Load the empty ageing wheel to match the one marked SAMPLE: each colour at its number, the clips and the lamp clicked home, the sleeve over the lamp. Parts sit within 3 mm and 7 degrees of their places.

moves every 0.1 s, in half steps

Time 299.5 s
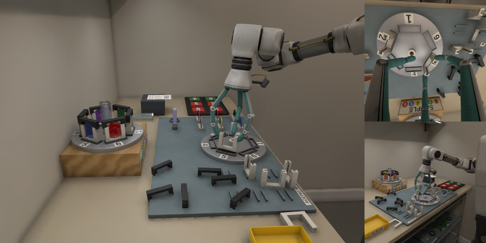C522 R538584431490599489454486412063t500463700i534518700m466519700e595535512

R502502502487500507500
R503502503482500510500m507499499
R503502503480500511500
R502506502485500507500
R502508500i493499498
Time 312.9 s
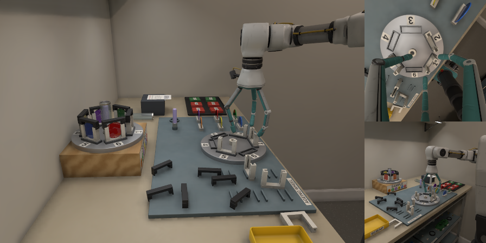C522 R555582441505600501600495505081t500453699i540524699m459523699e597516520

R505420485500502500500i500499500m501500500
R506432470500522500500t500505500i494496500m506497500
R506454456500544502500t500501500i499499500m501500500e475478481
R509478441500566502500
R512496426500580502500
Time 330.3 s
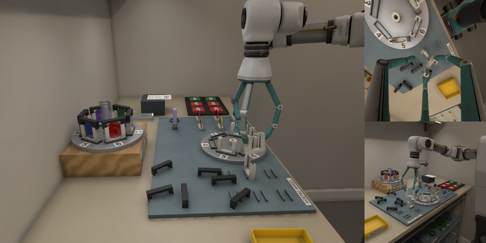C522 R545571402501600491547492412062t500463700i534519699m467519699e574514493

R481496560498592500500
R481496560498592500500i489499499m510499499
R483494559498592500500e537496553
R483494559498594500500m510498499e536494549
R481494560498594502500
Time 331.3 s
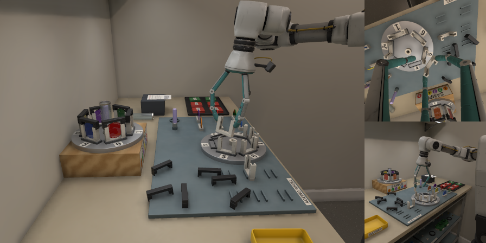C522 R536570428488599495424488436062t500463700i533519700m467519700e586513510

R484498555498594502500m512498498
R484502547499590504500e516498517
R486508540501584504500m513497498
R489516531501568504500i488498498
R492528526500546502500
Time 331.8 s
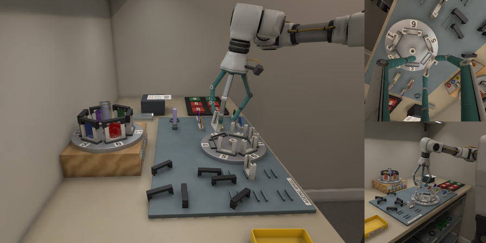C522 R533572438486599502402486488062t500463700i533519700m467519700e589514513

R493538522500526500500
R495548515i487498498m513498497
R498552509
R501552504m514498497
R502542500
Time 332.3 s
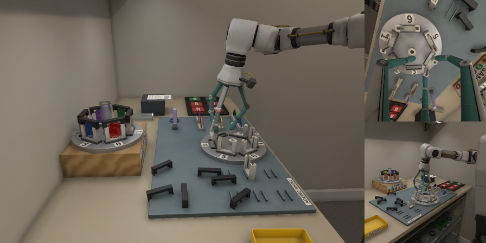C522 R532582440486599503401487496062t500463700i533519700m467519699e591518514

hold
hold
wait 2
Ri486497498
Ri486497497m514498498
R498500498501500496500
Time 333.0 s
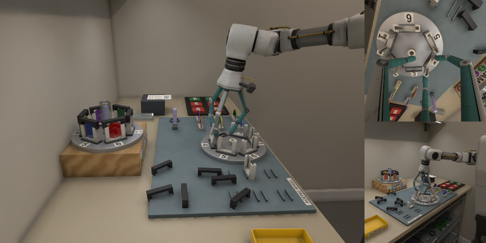C522 R532584440486599503401486495062t500463700i533519700m467519699e592520514

R494500499502500489500m515498498
R493504497501500487500
R497508497i486498498
R503508493
R507506494499500496500i485498498
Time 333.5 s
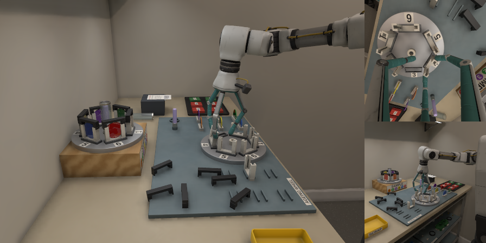C522 R531586440492600504400492495062t500463700i533518699m467519700e589520512

R501502496498500492500
R496500499497500486500m516498497
R490500500496500480500
R488500501495500479500
R490500500496500482500m516497497
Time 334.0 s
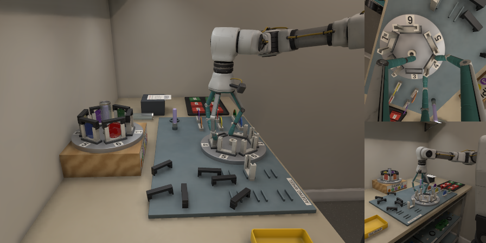C522 R531587440500600502400500496062t500463700i533519700m467519699e587520510

R492502502
Ri484498497
hold
hold
hold
Rt500494500i489501498m511500498
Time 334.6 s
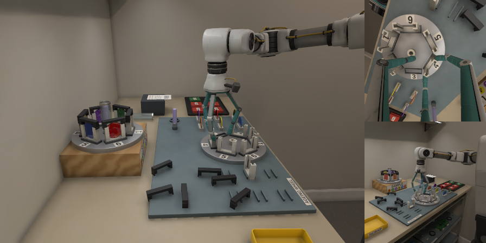C522 R529587441506600500400506495062t500463700i533519699m467519699e586520509

R504498499t500490500i494504498m506504498
R506498499i496505499m505504499
Rt500495500i497504499m503504499
R506498499i498502499m502502499
Ri499502500m501502500
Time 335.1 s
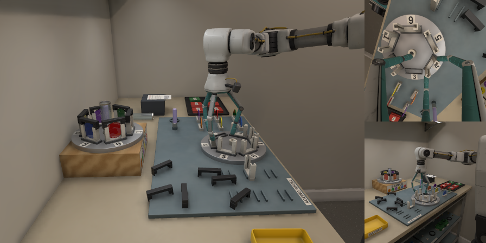C522 R530587441506600500400506495074t500453700i534524699m466524699e586520509

R506498499i500501500m499501500
Ri501500500m498500500
Ri502500500m497500500
Ri503499500m496499501
Ri505499501m495499501
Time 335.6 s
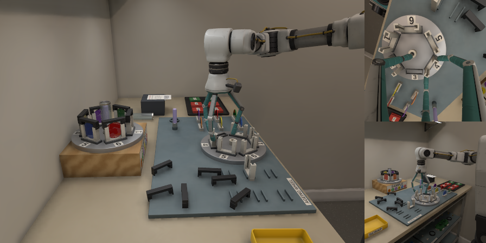C522 R530587441506600500400506495077t500453700i536525699m464525699e587520509

hold
hold
Ri501500500
Ri501500500
hold
R503486497e498488502
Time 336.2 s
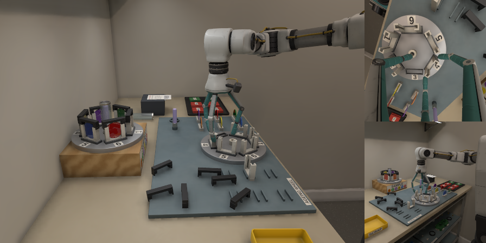C522 R531587441506600500400506495081t500453700i541524700m460523700e587520509

R503466497
R506444492t500503500i496498500m504498500
R513432483t500508499i490494499m510494499
R524440460t500503500i497498500m503498500
R539464430500500502500t500498500i503501500m497502500
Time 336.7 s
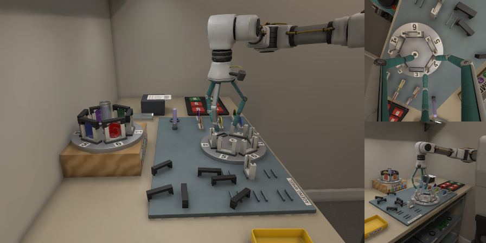C522 R532578439506600500400506495066t500459699i534520699m466519699e585516509

R552486404499500504500
R561500390
R566508385499502504500i501501500
R566510383499502504500e462510441
R566512385499502506500e464512439
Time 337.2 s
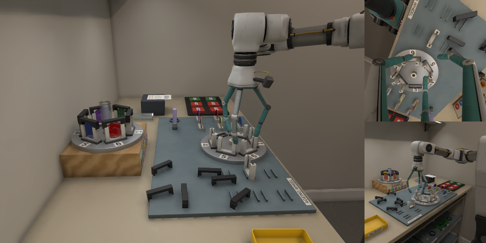C522 R542578418503600500400503496078t500454699i539523699m461523699e578518500

R563512389
R555518408499500504500
R539526436
R523528464
R511518483
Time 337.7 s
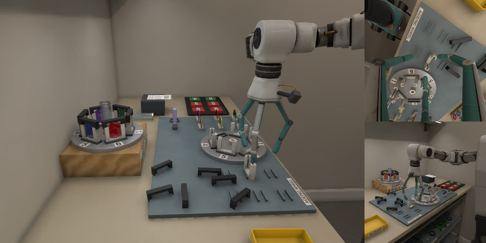C522 R551583400500600500400500496078t500454699i539523699m461523699e573521489

hold
hold
hold
hold
R502514500
R504530499500498502500
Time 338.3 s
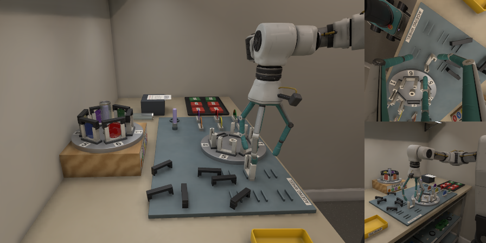C522 R552584400500600500400500496078t500454699i539523699m461523699e573522489

R504540499
R504538499t500503500i498499500m502498500
R502526498t500505500i496498500m504497500
R502514498t500505500
R502506498t500505500i496498500m504498500
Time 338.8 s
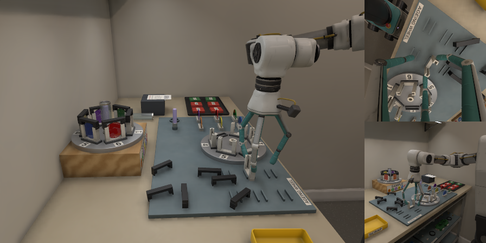C522 R552591400500600500400500495069t500459699i536521699m464521699e574526489

Rt500501500i498499500m502499500
Rt500510499i487492498m513493498
Rt500521495i474485493m526485493
Rt500526493i467481490m533481490
Rt500492502i500504501m501504501
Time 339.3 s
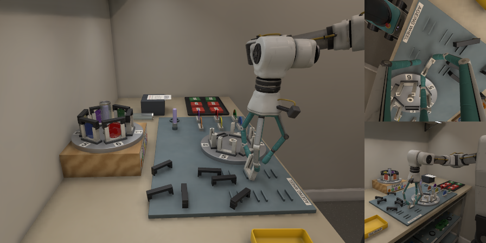C522 R552591400500600500400500495043t500484694i532510698m467509698e574526489

Rm499508502
Ri501509502
R502488500i499506500m501506500
R502468500i498504500m502504500
R502444500m503503499
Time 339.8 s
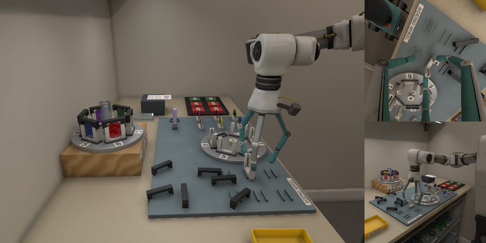C522 R552588400500600500400500495066t500463700i534522700m466522700e574525489

R502422498i497501499
R502412500i497499499m503499499
R499408506i497498499e493444506
R495416522502510500500i496497500m504498500e499424523
R486432548503530503500m504498500e514426544
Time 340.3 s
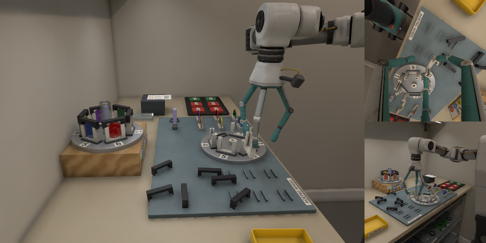C522 R551572402499600500400499498065t500463700i534521700m466522700e572515489

R478454577503550505500i496497500m504497500e531446565
R472476601504566507500i496498499e544472578
R465492619504576509500i495498499m505497499e553488582
R463500625506580509500i495498499
R461502628508582508500
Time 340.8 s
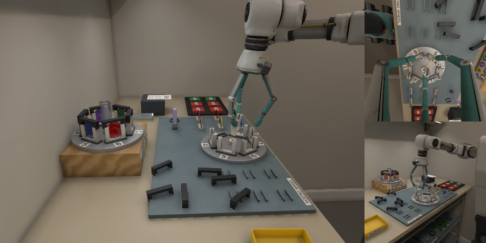C522 R544568424495600504410494544063t500463700i534519700m466519700e580508504

R462502630510582508500
R464508621510578506500i494499499
R468516604510572506500m506499499
R475526579509558504500
R484534555507538503500
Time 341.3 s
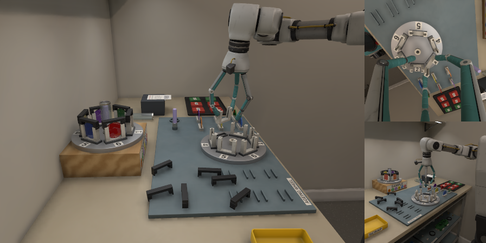C522 R538572447496599513443487581063t500463700i534519699m466519699e589509514

R490542535i494499499
R496550519e515516513
R498552509i493499499
R500550502m507499499
R502542500
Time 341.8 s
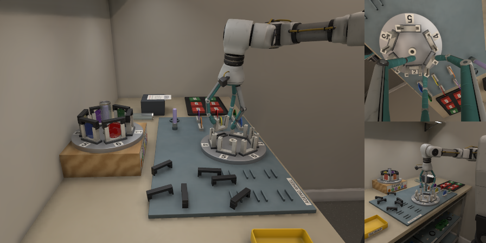C522 R537582451497599514447486584063t500463700i534519699m466519699e592513516

hold
R502510498
hold
Ri492499499m508499499
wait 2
R500498500498500498500i492500499
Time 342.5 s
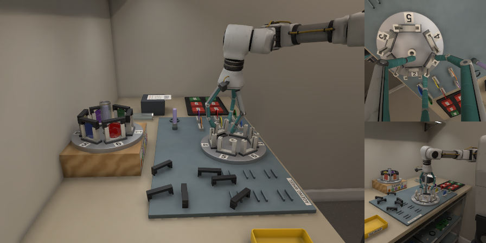C522 R537584451496599514447486584063t500463700i533519699m467519699e592514516

R498500500495502497500
R498504500493502497500
R500508498i492499499m509499499
R501508496
R501504494498500498500i491499499
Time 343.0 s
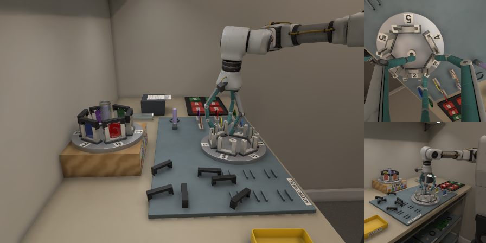C522 R536586450498599511447490584063t500463700i533519699m467519699e593515516

R498500498491500498500
R497498505485500495500
R498500511480500494500
R499500513480500494500m510498499
R500502510485500495500
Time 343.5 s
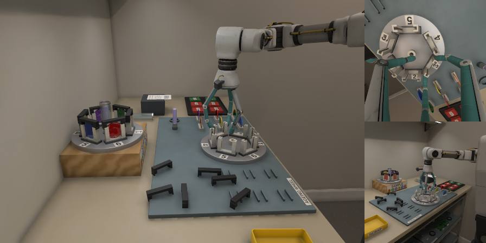C522 R536587451501600500447501585063t500463700i533519700m466519700e596515519

R502502508i491498499
Rm510498499
R502500502498500500500
Rm511499499
R502498498
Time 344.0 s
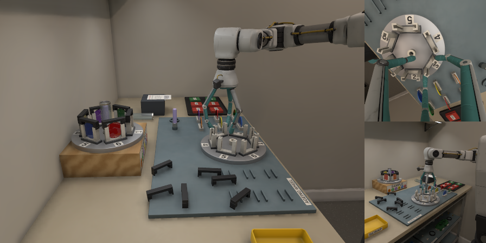C522 R536587452502600497447504585063t500463700i534519700m467519700e598515521

Ri490498499
Rm510499498
Rt500495500i494501499m506501499
Rt500490500i500504499m501505499
R503498495i501505499m499505499
Ri502505500m498505499
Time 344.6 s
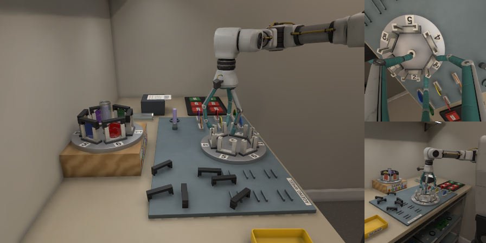C522 R536587452502600497447504585074t500453700i535523699m465523699e598515521

Ri503503499m497503499
R503496495i504501500m497502500
R505496495i505499500m495499500
Rm496498501
hold
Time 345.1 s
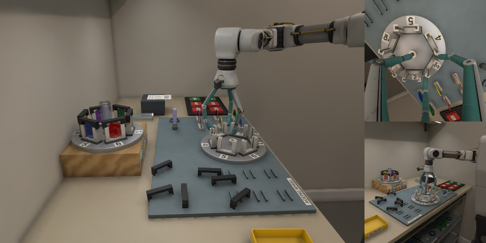C522 R536587451502600497447504585081t500453700i540524699m460524699e598515520

R503498497
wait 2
R502476498
R502456500500498500500
R502442510500488500500
R503444524500474500500t500503499i498498500m502499500
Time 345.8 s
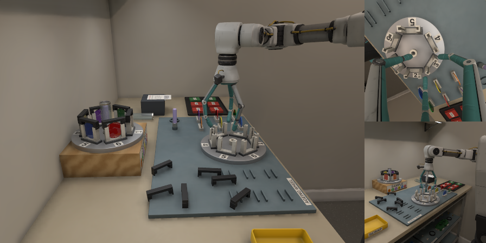C522 R536582452502600497446504584081t500453700i540524699m459524699e598514521

R504462546502454502500t500508499i493496500m507496500
R503480567502436502500t500512500i490494500m510494500
R506494579502424502500t500512500i490494500m510494500e547486535
R505500585502418502500t500511500i490494500m510494500
R505502587502414502500t500512500i490494500m510494500
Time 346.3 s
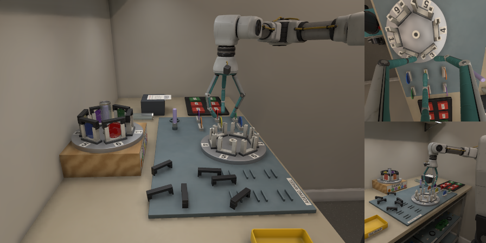C522 R537578464502600498416502554053t500468699i529516699m471517700e605510526

R505504587503414503500t500511500i490494500m511494500
R504506583503416503500t500511500i490494500m511494500
R505510575501424504500t500503499i496498499m505497499
R505518556500444502500t500515495i482490493m518489493
R504524536500464500500t500503500i498499500m502498500
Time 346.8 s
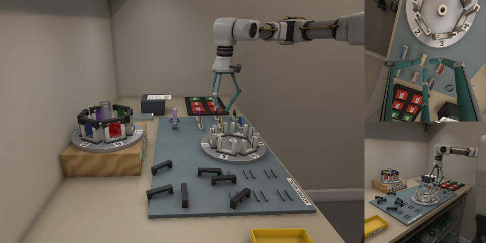C522 R538580480500600500400500507025t500481699i517509699m484509699e615510532

R502520518t500507498i490495497m510494497
Rt500516495i480488492m521488491
R502504502t500497502i504502502m496503502
hold
hold
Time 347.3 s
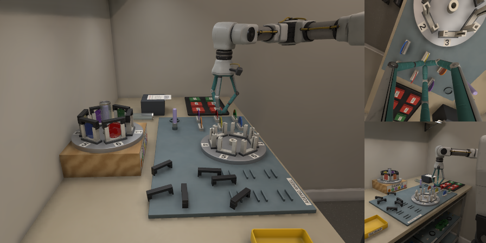C522 R538583483500600500400500495010t500487699i510505698m490505698e616511532

Ri504503502
R502504498502500502500
R502516498
R503528495502502502500
R503532497
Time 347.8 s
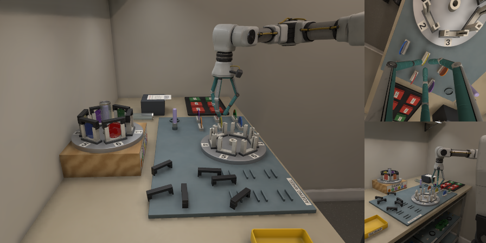C522 R538586483500600501400500496019t500484700i514508700m486508699e616511532

R503528497t500505500i495497500m504498500
R502518498
Rt500505500i495497500m504497500
Rt500505500i495497500m504497500
Rt500505500i495497500m504497500
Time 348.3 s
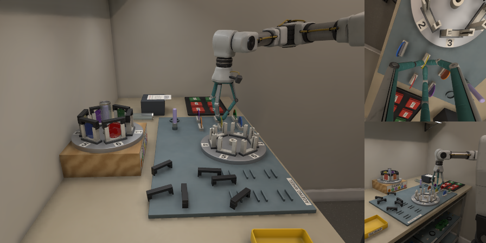C522 R538590483500600501400500496008t500489700i509505700m490506699e616513532

Rt500505500i495497500m504498500
Rt500500499i500499500m505497500
Ri500499499m505497499
Rt500506498i494496497m504497498
Rt500515495i484491493m511493494
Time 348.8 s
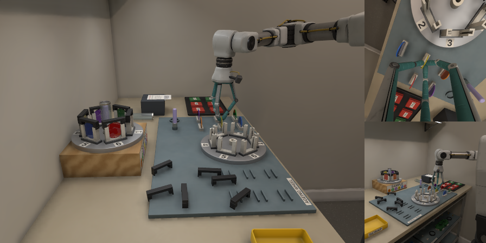C522 R538590483500600501400500496003t500490700i507504700m495504700e616513532

R502494500t500522492i475486488m521487488
R502474500t500522491i474483486m526484486
R502450498
R501426494e498474502
R501414485m523485487
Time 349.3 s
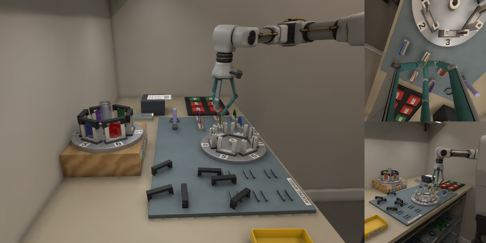C522 R538584483499600501400499496000t500494699i504504699m496504699e616511532

R494416464
R486424438
R477442407
R470458384
R467468370
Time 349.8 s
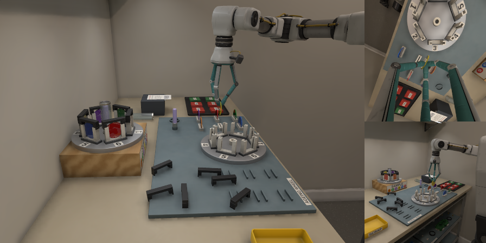C522 R534570471500600501400500496000t500494699i504504699m496504699e606508527

R465472364
R466478366e414494427
R468486376
R476504401
R484522428
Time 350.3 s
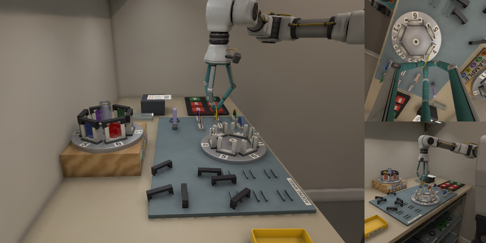C522 R527567446500600501400500496000t500494699i504504699m496504699e588507512

R490534457
R497540476
R500530490
hold
hold
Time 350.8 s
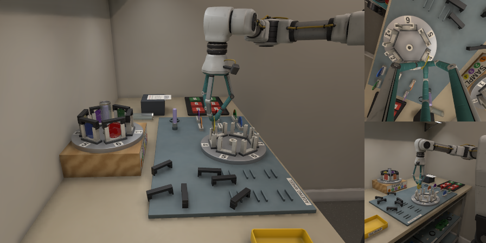C522 R525574440500600501400500496000t500494699i504504699m496504699e585510509

hold
hold
R503504497500498500500
R503508497500496500500
R503514497
R502516498
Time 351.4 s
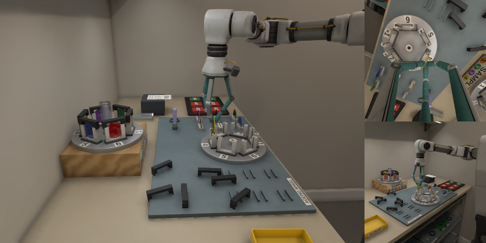C522 R525575440500600501400500495000t500494699i504504699m496504699e585511509

R502520498
R502524498
R502528498500500500500
R502530498
R502528500
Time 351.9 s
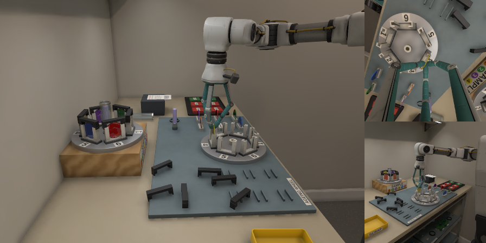C522 R525581440500600501400500494000t500494699i504504699m496504699e585514509

R502524500
Rt499521491m522485488
hold
R503500497
hold
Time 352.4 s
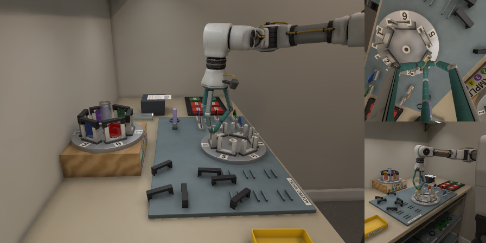C522 R525584440500600501400500494000t500494699i504504699m496504699e585515509

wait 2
R502498498t500511496i487491494m511492495
Rt500499500i500500501m500500501
Ri501500500m499500500
Rt500499500i501501500m499501500
Rt500499500i502501499m499501499
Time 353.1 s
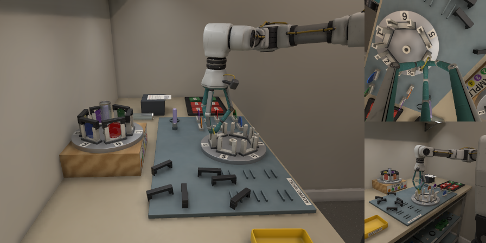C522 R525584440500600501400500494003t500491699i506505700m494505700e585515509

Rt500498499m498501499
Rt500493500i506502500m494502500
Rt500494500i506502500
Rt500497500
hold
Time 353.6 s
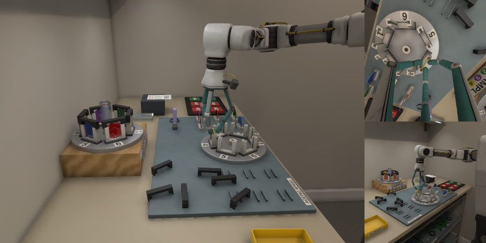C522 R525584440500600501400500494015t500485699i512508699m488507699e585515509

Rt500501500m499500500
hold
Rm499500500
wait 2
R502476500
R502452500
R501430504e499466504
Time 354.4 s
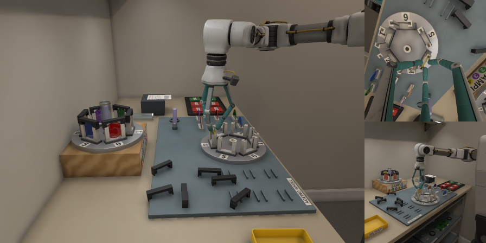C522 R525580440500600501400500494016t500486699i512508699m487507699e585514509

R501422512t500498500i502500500m499501500
R495438540
R489462570
R482492602m499500500
R479512617500502498500
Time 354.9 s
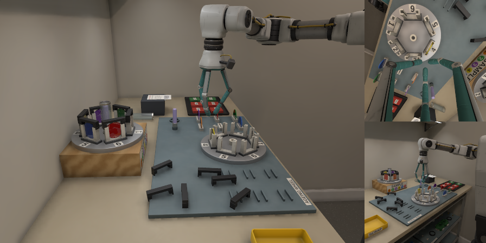C522 R523572452500600501400500495019t500484699i514508699m486508699e589509513

R479526626
R480532628500502500500e551504546
R479532626
R481532617
R485536587
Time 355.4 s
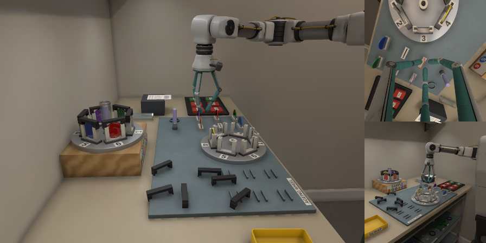C522 R519579477501600500400501496019t500484699i514508699m486508700e598510522

R492538555
R497528525
hold
hold
hold
hold
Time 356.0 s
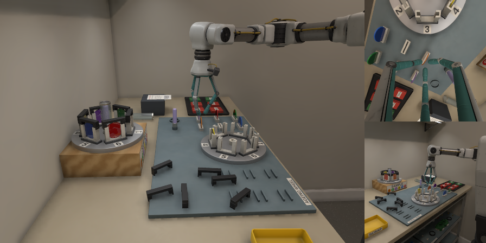C522 R518583483500600500400500496019t500484699i514508699m486508700e601512523

R502512498
R502524498498502500500
R502534498
R502532498t500502500i498499500m502499500
R502522498t500504500i496498500m504498500
